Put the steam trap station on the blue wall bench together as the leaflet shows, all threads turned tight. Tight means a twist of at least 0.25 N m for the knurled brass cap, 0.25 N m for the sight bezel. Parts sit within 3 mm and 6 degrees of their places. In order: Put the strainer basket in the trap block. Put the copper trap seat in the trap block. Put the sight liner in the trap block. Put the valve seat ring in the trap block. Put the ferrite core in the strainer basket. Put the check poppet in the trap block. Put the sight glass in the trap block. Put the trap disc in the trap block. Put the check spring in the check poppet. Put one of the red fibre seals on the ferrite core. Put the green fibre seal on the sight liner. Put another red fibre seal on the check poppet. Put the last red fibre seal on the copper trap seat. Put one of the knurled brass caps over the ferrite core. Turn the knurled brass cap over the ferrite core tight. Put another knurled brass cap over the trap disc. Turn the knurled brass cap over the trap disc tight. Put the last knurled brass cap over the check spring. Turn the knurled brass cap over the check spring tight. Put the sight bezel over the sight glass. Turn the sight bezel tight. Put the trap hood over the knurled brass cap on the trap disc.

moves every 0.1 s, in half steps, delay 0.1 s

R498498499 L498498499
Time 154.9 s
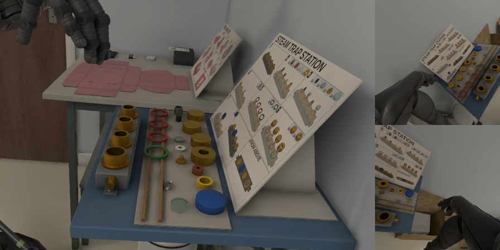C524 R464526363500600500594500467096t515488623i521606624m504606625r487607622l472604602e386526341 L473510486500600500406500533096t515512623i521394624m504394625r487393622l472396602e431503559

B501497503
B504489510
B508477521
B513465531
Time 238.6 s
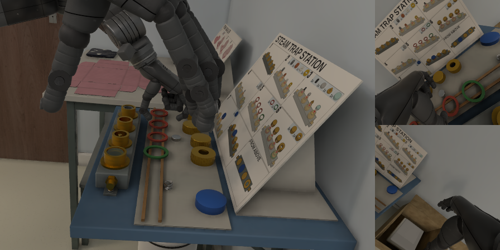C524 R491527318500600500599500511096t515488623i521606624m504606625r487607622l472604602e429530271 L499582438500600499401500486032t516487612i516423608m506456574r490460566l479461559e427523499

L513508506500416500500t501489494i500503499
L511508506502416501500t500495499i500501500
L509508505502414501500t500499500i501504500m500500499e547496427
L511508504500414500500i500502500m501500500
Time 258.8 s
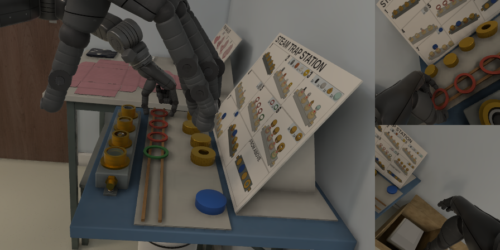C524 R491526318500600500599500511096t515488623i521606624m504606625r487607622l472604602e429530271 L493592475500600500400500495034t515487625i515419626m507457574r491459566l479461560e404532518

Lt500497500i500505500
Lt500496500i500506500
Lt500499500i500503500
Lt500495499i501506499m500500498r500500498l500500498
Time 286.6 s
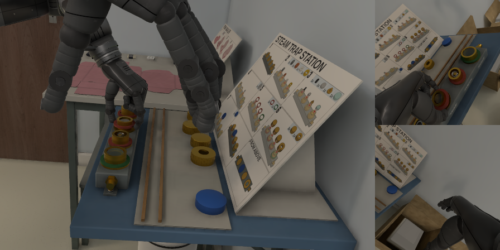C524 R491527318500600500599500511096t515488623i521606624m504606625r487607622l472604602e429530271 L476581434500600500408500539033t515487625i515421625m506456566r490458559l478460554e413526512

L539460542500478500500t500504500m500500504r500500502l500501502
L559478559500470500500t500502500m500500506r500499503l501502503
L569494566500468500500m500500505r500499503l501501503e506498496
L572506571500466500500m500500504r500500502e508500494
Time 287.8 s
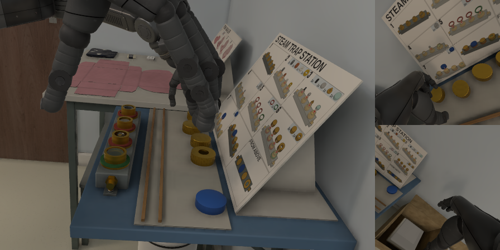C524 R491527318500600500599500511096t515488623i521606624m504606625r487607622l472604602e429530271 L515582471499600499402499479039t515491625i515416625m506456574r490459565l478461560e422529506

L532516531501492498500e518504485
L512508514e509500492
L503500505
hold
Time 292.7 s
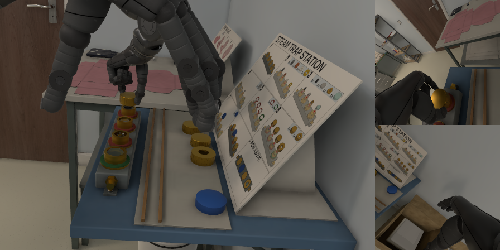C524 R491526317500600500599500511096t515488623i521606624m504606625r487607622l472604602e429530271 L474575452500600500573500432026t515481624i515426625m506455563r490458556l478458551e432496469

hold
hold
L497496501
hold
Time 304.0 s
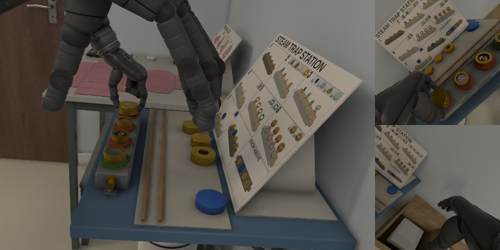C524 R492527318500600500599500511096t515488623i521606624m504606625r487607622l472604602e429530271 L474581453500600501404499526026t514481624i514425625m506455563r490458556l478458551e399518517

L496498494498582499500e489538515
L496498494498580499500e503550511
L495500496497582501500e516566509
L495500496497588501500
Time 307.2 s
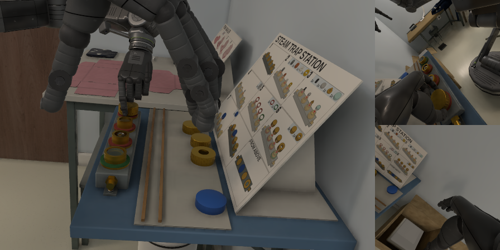C524 R491527318500600500599500511096t515488623i521606624m504606625r487607622l472604602e429530271 L474582452500600500495499600031t514485624i514423626m506455563r490457555l478458551e410537516

L497496501498396499500t501504500m500501506e432482535
L498496499498400499500t501501500i501497500m500500506r500502507l501502506
L498496499500404500500t500499500m500500506r500500504l501501503
L499498497500408500500m500500505r500500504l500500503
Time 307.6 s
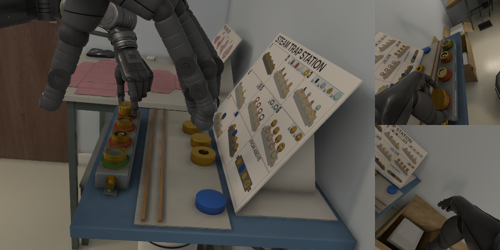C524 R491526318500600500599500511096t515488623i521606624m504606625r487607622l472604602e429530271 L474582452499600500433499574036t515489624i515418626m507456570r490459562l478460556e400534521

L499498497501410498500m500500504l500500502
L498498499501410498500r500500502
L498496499500408500500r500500502e530496486
L500496500500398500500l501500501
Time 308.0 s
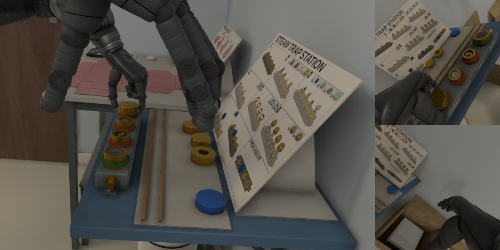C524 R491526318500600500599500511096t515488623i521606624m504606625r487607622l472604602e429530271 L474582452499600500402499521036t515488625i515418626m506456574r490459565l478460558e401532520

L500498500500392500500r500501501
L500498500500388500500e585474445
L500498500502388501500l500501501e592466431
L500498500502386501500
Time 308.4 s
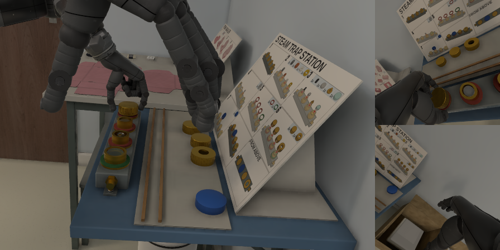C524 R491527318500600500599500511096t515488623i521606624m504606625r487607622l472604602e429530271 L474582452500600499414499449036t515488625i515418626m506456574r490460566l479461559e416528510

Re501500498 L498498499501388503500e579458418
L496500499501388503500e565430410
L497496501503404503500e545424418
L497496501502442501500
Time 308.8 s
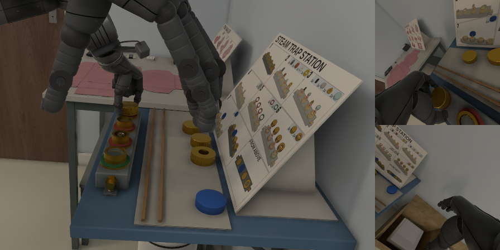C524 R491526318500600500599500511096t515488623i521606624m504606625r487607622l472604602e429530271 L474582452500600499471500404036t515488625i515418626m506456574r490460566l479461560e429517494

Le509484480
hold
L497498503
Lt500499500i500502500
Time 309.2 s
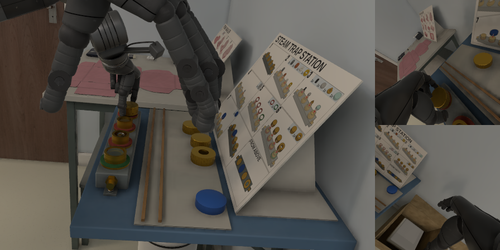C524 R491526318500600500599500511096t515488623i521606624m504606625r487607622l472604602e429530271 L474582452500600500480500402036t515488625i515418626m506456574r490460566l479461560e429515492

L497498501500504500500t500495500i500505500
L497498501500506500500e496490499
L497498501500506500500t500496500i500505500e494484498
Lt500496500i500500499
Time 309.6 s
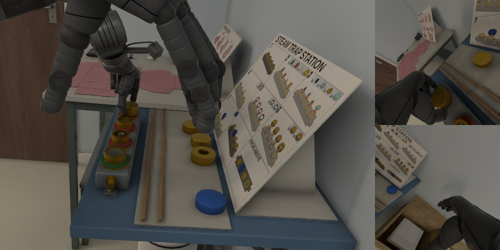C524 R491527318500600500599500511096t515488623i521606624m504606625r487607622l472604602e429530271 L474582452500600500477500403030t515484625i515422626m506456574r490460566l479461560e429513492

Lt500496500
Lt500496500
Lt500499499i500503500
L497498501500504500500t501493499i501510500m500500499r500500498l500499499
L499498502500534500500t501487497i502516498m500500497r500500497l501500497e482488515
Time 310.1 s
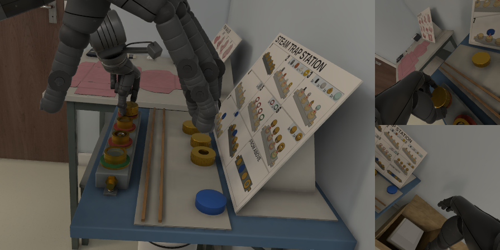C524 R491527318500600500599500511096t515488623i521606624m504606625r487607622l472604602e429530271 L474582452500600500477500403027t515481624i515421625m506456574r490460566l479461560e429513492

L499498502500574500500t501484497i502518497r500500497l501500497
L497498501498602499500t501483497i502518497m500500497r500500497l501499497
L497498501498610499500i502518497m500500497r500500497l501500497
L497498501498610499500m500500497r500500497l500500498
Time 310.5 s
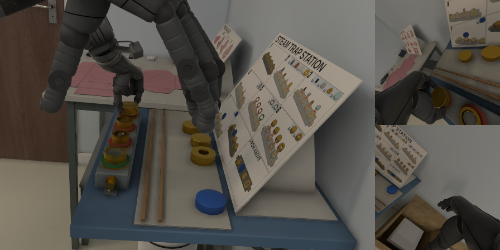C524 R491527318500600500599500511096t515488623i521606624m504606625r487607622l472604602e429530271 L474582452499600500432499427025t515479624i515423625m507456570r490460562l479460556e419513503

L498498499501610498500m500500497r500500497l500500498
L498498499501608498500e421536563
L497498497498604499500m500500497r500499498l500499498
L497498497498598499500
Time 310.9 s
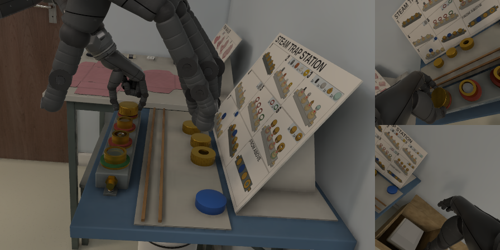C524 R491526318500600500599500511096t515488623i521606624m504606625r487607622l472604602e429530271 L474582453500600501400500493025t514480624i515423625m507456567r490460559l479460553e403520516

L499498497498590499500m500500497r500499498l500499498
L499498497498584499500
L497498497498582499500e492514506
L497498497501582498500t504483497m500499499r499499499l500499499e505526504
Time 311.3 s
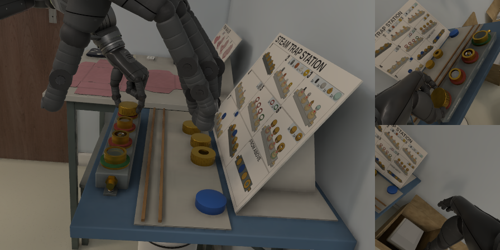C524 R491526318500600500599500511096t515488623i521606624m504606625r487607622l472604602e429530271 L474582453499600500414500551025t513480624i515424625m507456563r490459557l478459551e398525520

Re501500498 L497498497501584498500e521546499
L497498497500592500500
L495498496499602502500t503482496r500498500
L495498496499610502500
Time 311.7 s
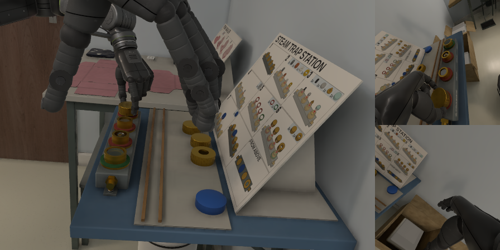C524 R491527318500600500599500511096t515488623i521606624m504606625r487607622l472604602e429530271 L474582453500600500458500591026t514481625i515424625m507455563r490458556l478458551e404533518

L495498496500602500500
L493498496500566500500
L493498496500528500500
hold
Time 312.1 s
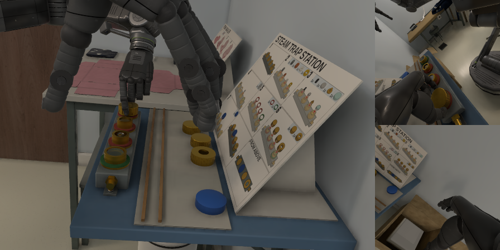C524 R492527318500600500599500511096t515488623i521606624m504606625r487607622l472604602e429530270 L475582452501600499513501599027t515482625i515425625m507455563r490457556l478458551e414535513

Li502514497
L498498499500500500500
hold
hold
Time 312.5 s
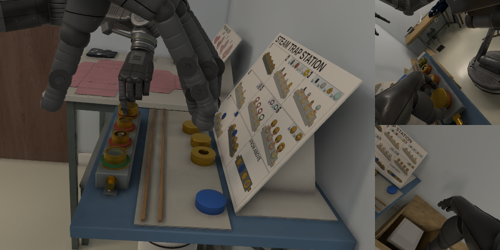C524 R491526318500600500599500511096t515488623i521606624m504606625r487607622l472604602e429530270 L475582452501600499514501599026t515481624i515425625m507455563r490457556l478458551e414535513

hold
hold
L498498499500500500500
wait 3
L494498498501496503500t501488498i501510498
L492498498501494503500t500497500i500502500
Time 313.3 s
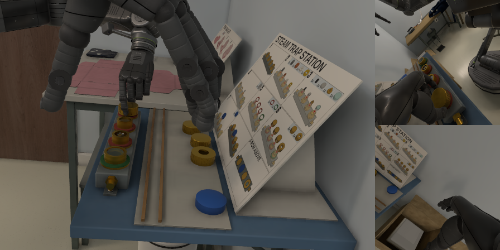C524 R491527318500600500599500511096t515488623i521606624m504606625r487607622l472604602e429530271 L475582452501600499513501599026t515481624i516425625m507455563r490457556l478458551e414535513

L492498498501494503500t500501500i500499500
L492498498501490503500t501501500i500498500
L494498500502456501500t501501500i500498500
L497498501500418500500t501501500i500497500
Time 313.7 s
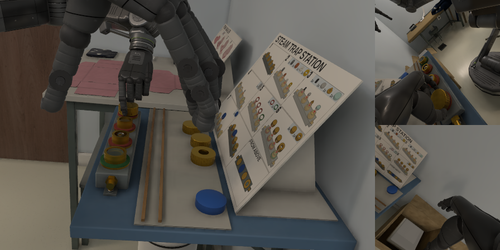C524 R491527318500600500599500511096t515488623i521606624m504606625r487607622l472604602e429530271 L474582452500600500500500600031t514485625i515423625m507455563r490457556l478458551e411535515

L497498501500400500500t501505500i500495500m500501503r500501502l500501501e434486535
L497498501498402499500t501504500i500496500m500501507r500502506l501502505
L498498499501406498500m500502507r500501504l500501504
L499496497500410500500m500500506r500503504l501502503e472478510
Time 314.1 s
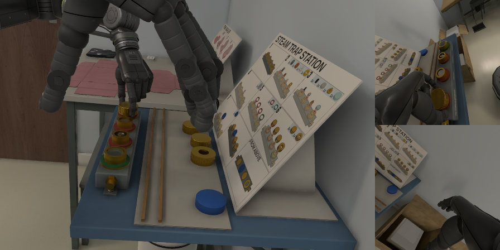C524 R491526318500600500599500511096t515488623i521606624m504606625r487607622l472604602e429530271 L474582452500600500438500578036t515489625i515418625m507457569r490458561l478460554e400532521

L499496497500412500500m500500505r500501504l501501504
L498498499498412499500r500501504l501501504
L497500501500410500500r500500502
L500498500500406500500r500500502
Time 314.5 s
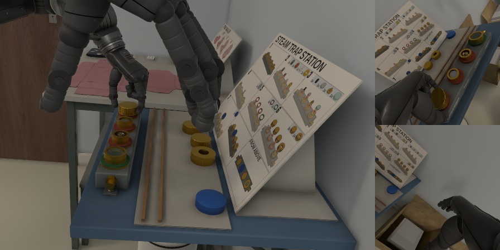C524 R491527318500600500599500511096t515488623i521606624m504606625r487607622l472604602e429530271 L474582452499600500404499529036t516489625i515418625m507457574r490460565l479461559e400529520

L500496500500396500500r500500501l500500501
L500498500500390500500
L500498500502388501500e588466436
L500498500502388501500
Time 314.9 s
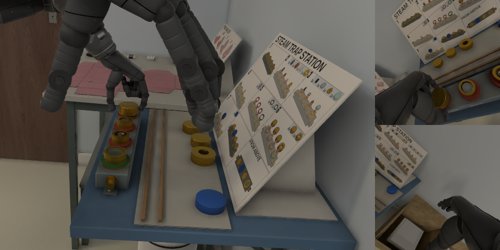C524 R491527318500600500599500511096t515488623i521606624m504606625r487607622l472604602e429530271 L474582452500600498409499458036t516489625i515418625m507457574r490460566l479461559e413524512

L498498499504386501500
L498498499501388503500e576466413
L496500499501388503500e559430403
L497496501502412501500e536432421
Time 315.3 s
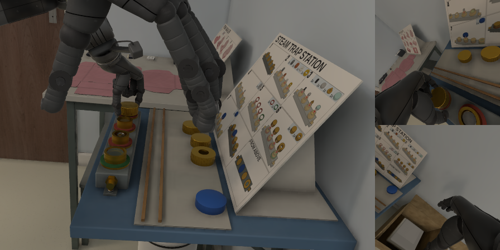C524 R492527318500600500599500511096t515488623i521606624m504606625r487607622l472604602e429530271 L474582452500600499464499407036t516489625i515418625m507457574r490460566l479461559e427516496

L497494501502454501500
hold
hold
L497500503
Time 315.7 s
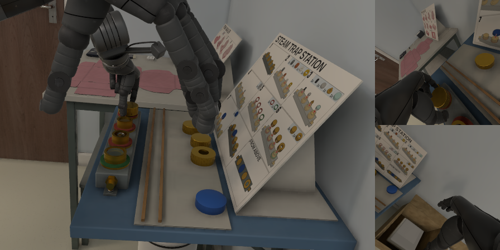C524 R491527318500600500599500511096t515488623i521606624m504606625r487607622l472604602e429530271 L474582452500600500483500401036t516489625i515418625m507457574r490460566l479461559e429512490

Lt500497500i500503500
L498498499500504500500t500495500i500505500
L498498499500508500500i500505500
L497498501t499496500i499501500
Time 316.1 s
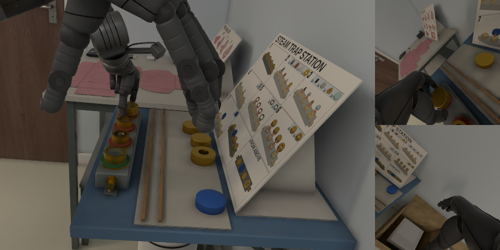C524 R491527318500600500599500511096t515488623i521606624m504606625r487607622l472604602e429530271 L474582452500600500481500402031t516485625i515421625m507457574r490460566l479461559e429512491

Lt499496500i500499500
Lt499496500
Lt500496500
Lt500499500
L497498501500510500500t501494499i501507500r500500499l500500499
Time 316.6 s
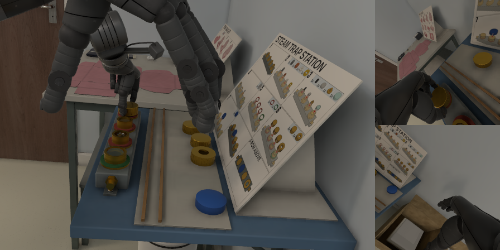C524 R491527318500600500599500511096t515488623i521606624m504606625r487607622l472604602e429530271 L474582452500600500480500402028t515481625i515420625m507457574r490460566l479461559e429512491

L499498502500546500500t501488497i501514498m500500497r500500497l500500498e477492524
L499498504498584499500t501483496i501518497l501500497
L497498503498606499500i502517497m500500497r500500497l501499497
L497498501498610499500t502483496i503518497m500500497r500500497e429518576
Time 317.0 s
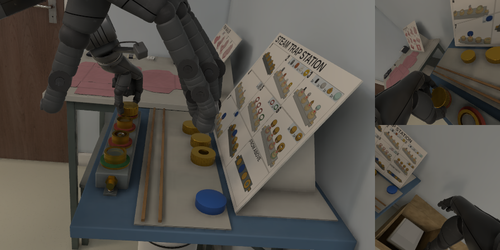C524 R491527318500600500599500511096t515488623i521606624m504606625r487607622l472604602e429530271 L474582452499600499437499422025t515479624i514422625m507457571r490460563l479461556e421512500

L498498499501610498500m500500497r500500497l501499498
L498498499501610498500m500500497r500500497l500500498
L498498499498608499500e421538563
L499498497498606499500t502483497m500500497r500499497l500500498
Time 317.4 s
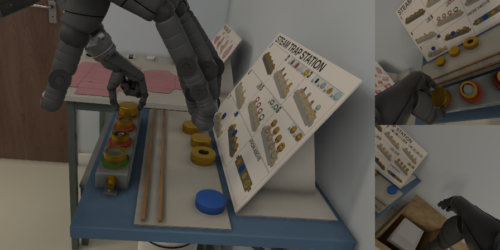C524 R491526318500600500599500511096t515488623i521606624m504606625r487607622l472604602e429530271 L474582453499600500401499486025t514479624i515422625m507456567r490460559l479460554e406518514

L499498497498598499500
L499498497498588499500m500500497l500499498
L499498496498582499500
L497498495499582497500m500499498r500499499l500499499
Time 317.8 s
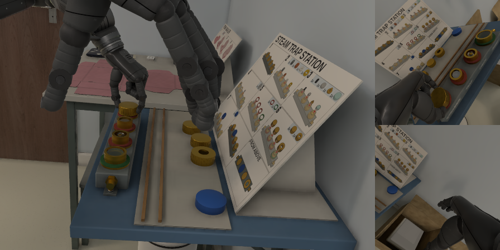C524 R491526318500600500599500511096t515488623i521606624m504606625r487607622l472604602e429530271 L474582453499600500412499547025t513480624i515423625m507456564r490459557l478459552e398524520

L497498495501582498500e508542507
Re501500498 L497498497500588500500e525558500
L497498497499594502500t504482496i502516497m500499500r499499499l500499500
L496498494499602502500
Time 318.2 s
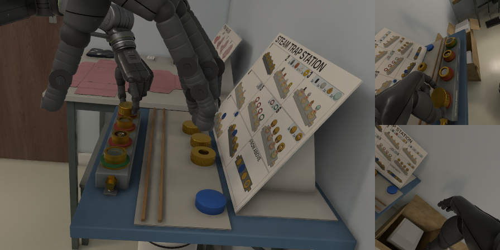C524 R491527318500600500599500511096t515488623i521606624m504606625r487607622l472604602e429530270 L474582453500600500453500588026t514480624i515423625m507455563r490458556l478459551e402533520

L496498494500608500500
L494498494500594500500
L493498496499556502500
hold
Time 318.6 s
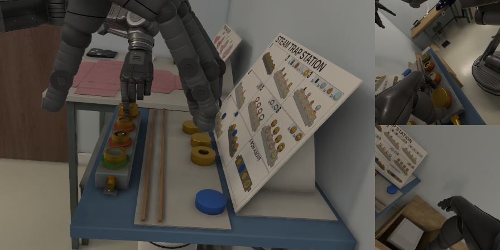C524 R492527318500600500599500511096t515488623i521606624m504606625r487607622l472604602e429530270 L475582453501600499509500600027t515481624i515424625m507455563r490457556l478458551e413536514

hold
hold
L498498499500500500500
hold
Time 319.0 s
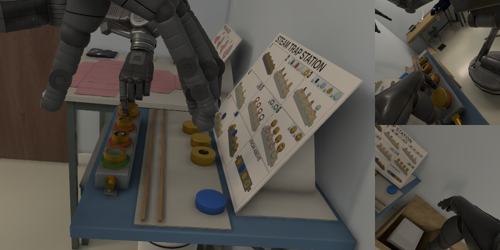C524 R491526318500600500599500511096t515488623i521606624m504606625r487607622l472604602e429530270 L475582453501600499510501599027t515481624i515424625m507455563r490457556l478458551e413536514

hold
hold
L498498499500500500500
hold
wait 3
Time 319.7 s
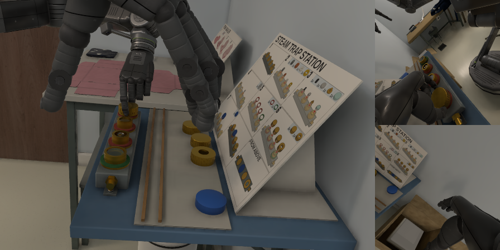C524 R491527318500600500599500511096t515488623i521606624m504606625r487607622l472604602e429530270 L475582453501600499510501599026t515481624i516424625m507455563r490457556l478458551e413536514

L494498498500496500500t501490499i500508499
L490498497501494503500t500499500i500500501
Lt500501500i500499500
L492498498499490502500t501501500i500498500
L496498499500456500500t502501500
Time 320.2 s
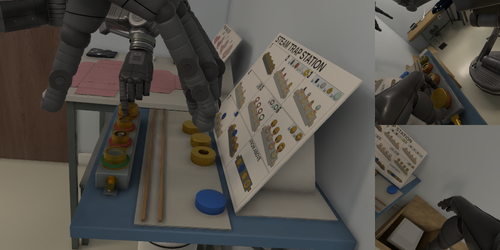C524 R491527318500600500599500511096t515488623i521606624m504606625r487607622l472604602e429530270 L474582452500600500507500600030t514484625i515423626m507455563r490458556l478458551e412536514

L498498499500418500500t501501500i500497500
L497498501500402500500t501505500i500496500m500501504r500500503l501502502e437484532
L496498501500402500500t500504500i500497500m500502507r500501504l500501503e443470526
L498496499501408498500m500502507r501503504l501502505
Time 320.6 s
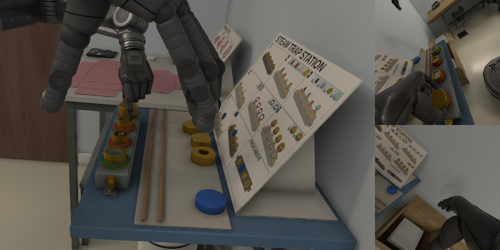C524 R491526318500600500599500511096t515488623i521606624m504606625r487607622l472604602e429530271 L474582452499600500456500590035t515487625i515419625m507456565r490458558l478459552e402533520

L499496497499410497500m500500506r500501505l500501504
L499498497498414499500m500500504r500501505l500500502
L498498499500412500500m500500503r500500504l500500502e504474495
L500498500500410500500
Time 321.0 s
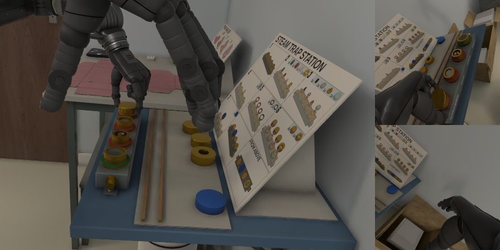C524 R491526318500600500599500511096t515488623i521606624m504606625r487607622l472604602e429530271 L474582452500600500412500548036t515488625i515418625m507457573r490460564l478460557e399529521

L500496500500404500500e540464475
L498500499500396500500r500500501l501500501
L500496500502392501500
L500498500502388501500l500500501e590464430
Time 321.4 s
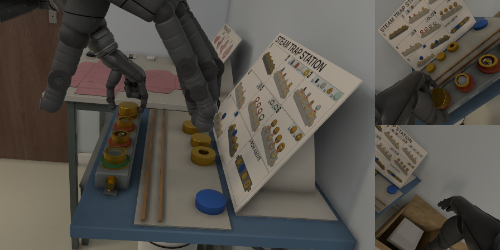C524 R491527318500600500599500511096t515488623i521606624m504606625r487607622l472604602e429530271 L474582452500600499401500483036t515489625i515418625m507457574r490460566l479461558e409523514

L500498500502386501500
L499498502502386501500e585478420
L498498499501386503500e574478421
L496500501501388503500e558452412
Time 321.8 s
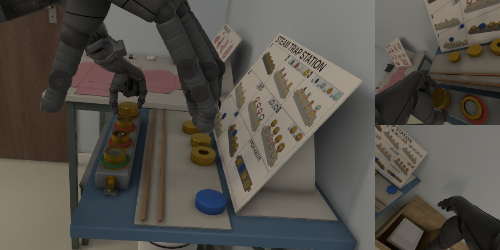C524 R491527318500600500599500511096t515488623i521606624m504606625r487607622l472604602e429530271 L474582452501600499441500419036t515489625i515418625m507457574r490460566l478461559e425517499

L496498501501410503500e539452424
L497496501502450501500
hold
hold
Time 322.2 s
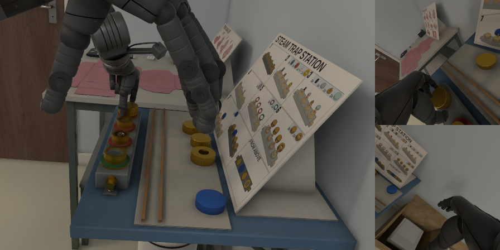C524 R491527317500600500599500511096t515488623i521606624m504606625r487607622l472604602e429530271 L474582452500600500488500401036t515489625i515418625m507457574r490460566l478461559e430511489

hold
hold
hold
L498498499500504500500t500495500i500505500
